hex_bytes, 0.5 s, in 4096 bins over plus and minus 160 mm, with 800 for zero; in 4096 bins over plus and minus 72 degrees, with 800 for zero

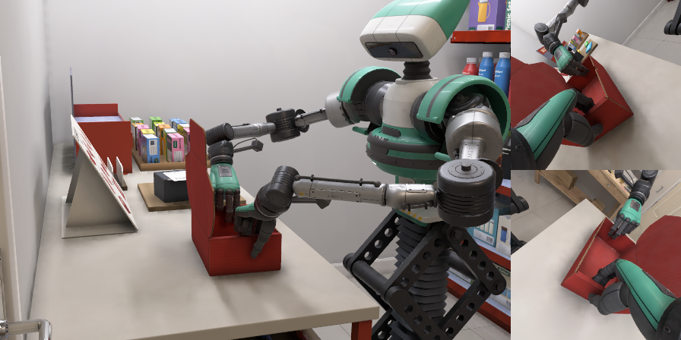R -59 445 1442, -2 100 3, 22 4 -98, 4, tips 15 37 123, 24 55 125, 6 56 123, -11 43 56, -22 42 51. L 2 448 1213, -21 97 10, 26 15 -95, 4, tips 14 -36 123, 22 -55 123, 5 -55 125, -10 -44 57, -21 -40 51. Base. Camera 1379, 0 22 98, 100 -1 0

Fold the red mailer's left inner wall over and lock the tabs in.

800800800800800800FFF8008008008008008008008008008008008008008008007FB80583D7618DD817FFF7F686983D80E7B782280C7C38238008067EA7FA7F47FF800800800
